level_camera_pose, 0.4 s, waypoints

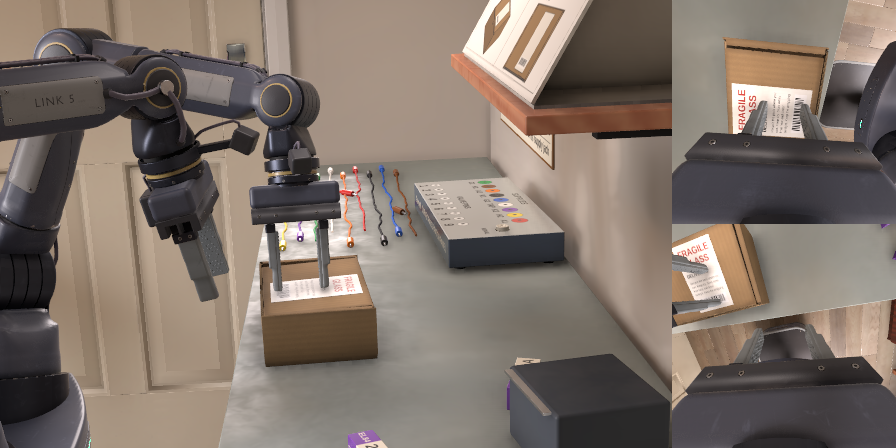R -156 352 1096, 23 97 7, -7 9 -99, 60. L -64 404 1230, 3 97 -26, -100 1 -8, 47. Base. Camera 483, -1 26 96, 100 5 0
R461588524523597507493509401060 L484601557503597474400501492047 B500500500

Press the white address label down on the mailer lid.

R462588521517599501507500400060 L481592563506597476403500474060
